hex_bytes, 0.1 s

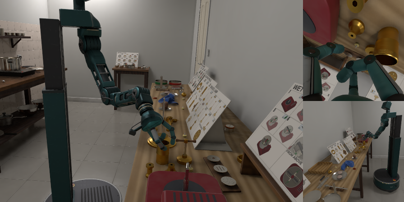R 74 419 843, 53 83 -18, 17 11 98, 39, tips 0 -31 146, -19 -11 99, -27 15 152. Base. Camera 535, 1 26 96, 100 -4 0

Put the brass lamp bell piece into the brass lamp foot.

80180180D800800800BC1800800800800800800800800800800800800
